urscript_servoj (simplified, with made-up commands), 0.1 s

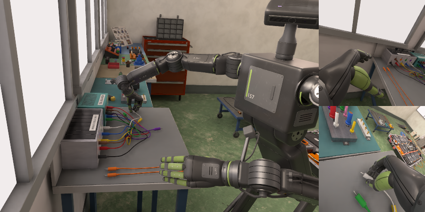R joints 84 60 -118 48 -95 92 -33, 379 -650 18, 3 -7 -100, -91 -40 0, 7, tips 16 36 125, 23 59 124, 3 57 123, -10 42 60, -21 41 54. L joints 32 50 -27 99 102 -42 14, 526 161 191, -2 -85 -53, -96 17 -23, 96, tips 15 12 123, 21 -106 124, 4 -106 125, -13 -107 122, -28 -104 102. Torso joints 455. Base. Camera 872 685 602, -42 -83 -36, -90 42 6
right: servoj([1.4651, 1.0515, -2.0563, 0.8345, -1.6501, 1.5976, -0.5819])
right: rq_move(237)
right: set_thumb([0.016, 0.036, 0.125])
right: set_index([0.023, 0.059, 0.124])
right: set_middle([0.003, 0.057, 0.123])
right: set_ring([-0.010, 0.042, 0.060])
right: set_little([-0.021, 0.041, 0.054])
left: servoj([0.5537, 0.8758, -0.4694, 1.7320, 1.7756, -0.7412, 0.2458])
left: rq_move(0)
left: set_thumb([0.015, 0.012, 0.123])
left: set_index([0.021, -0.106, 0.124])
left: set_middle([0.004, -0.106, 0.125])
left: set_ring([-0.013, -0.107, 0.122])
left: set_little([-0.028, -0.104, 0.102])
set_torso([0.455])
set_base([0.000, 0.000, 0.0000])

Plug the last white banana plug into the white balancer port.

right: servoj([1.4621, 1.0532, -2.0548, 0.8526, -1.6530, 1.5893, -0.6035])
right: rq_move(255)
right: set_thumb([0.018, 0.061, 0.115])
right: set_index([0.021, 0.048, 0.120])
right: set_middle([0.004, 0.048, 0.118])
right: set_ring([-0.010, 0.042, 0.059])
left: servoj([0.5539, 0.8760, -0.4697, 1.7326, 1.7750, -0.7410, 0.2467])
